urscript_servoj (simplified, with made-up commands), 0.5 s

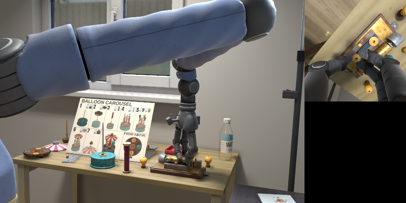R joints 115 49 -124 103 -72 13 95, 764 -378 69, 1 1 -100, 69 72 1, 9, tips 0 -17 175, 15 16 178, -15 12 177. Torso joints 454. Camera -419 -803 446, 89 43 -14, 43 -90 2
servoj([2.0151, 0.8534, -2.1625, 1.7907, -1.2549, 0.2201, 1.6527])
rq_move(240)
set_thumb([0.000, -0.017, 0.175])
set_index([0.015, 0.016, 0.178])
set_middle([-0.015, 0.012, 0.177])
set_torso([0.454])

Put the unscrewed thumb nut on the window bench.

servoj([2.0560, 0.8357, -2.2283, 1.7944, -1.2092, 0.2410, 0.7260])
rq_move(255)
set_thumb([0.000, -0.012, 0.173])
set_index([0.015, 0.010, 0.176])
set_middle([-0.015, 0.007, 0.175])
